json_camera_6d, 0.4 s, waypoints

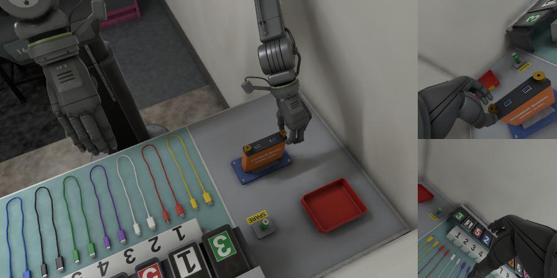R -175 -29 493, 6 52 85, 39 77 -50, 81, tips 13 -10 103, 18 89 104, 3 90 105, -11 90 102, -24 88 86. L 193 -11 749, 7 51 86, -47 -74 48, 24, tips 10 -20 105, 20 -56 105, 5 -57 105, -8 -34 55, -18 -33 50. Base. Camera 774, -6 -52 -85
{"right": {"position": [-0.175, -0.029, 0.493], "rotation": [0.917, -0.367, 0.156, 0.394, 0.774, -0.496], "gripper": 0.081, "thumb": [0.013, -0.010, 0.103], "index": [0.018, 0.089, 0.104], "middle": [0.003, 0.090, 0.105], "ring": [-0.011, 0.090, 0.102], "little": [-0.024, 0.088, 0.086]}, "left": {"position": [0.193, -0.011, 0.749], "rotation": [-0.878, 0.437, -0.195, -0.475, -0.738, 0.479], "gripper": 0.024, "thumb": [0.010, -0.020, 0.105], "index": [0.020, -0.056, 0.105], "middle": [0.005, -0.057, 0.105], "ring": [-0.008, -0.034, 0.055], "little": [-0.018, -0.033, 0.050]}, "base": [0.000, 0.000, 0.000]}

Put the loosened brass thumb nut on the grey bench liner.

{"right": {"position": [-0.175, -0.029, 0.493], "rotation": [0.917, -0.368, 0.156, 0.394, 0.773, -0.497], "gripper": 0.081, "thumb": [0.013, -0.010, 0.103], "index": [0.018, 0.089, 0.104], "middle": [0.003, 0.090, 0.105], "ring": [-0.011, 0.090, 0.102], "little": [-0.024, 0.088, 0.086]}, "left": {"position": [0.187, -0.017, 0.751], "rotation": [-0.878, 0.437, -0.196, -0.474, -0.739, 0.479], "gripper": 0.016, "thumb": [0.013, -0.021, 0.105], "index": [0.020, -0.049, 0.105], "middle": [0.005, -0.048, 0.105], "ring": [-0.008, -0.034, 0.055], "little": [-0.018, -0.033, 0.049]}, "base": [0.000, 0.000, 0.000]}
